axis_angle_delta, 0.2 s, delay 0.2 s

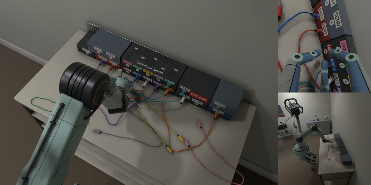R 616 126 75, 76 42 -50, 63 -64 44, 25, tips 0 -20 147, 18 11 147, -17 10 147. Base. Camera 63 -262 1046, 46 24 -86, 48 -88 2

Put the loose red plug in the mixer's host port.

position: -2.2 3.5 0.0; rotation: -0.05 0.10 0.99 18.0; gripper: 2.4; thumb: 0.0 0.0 0.0; index: 0.0 0.0 0.0; middle: 0.0 0.0 0.0
base: 0.0 0.0 0.0
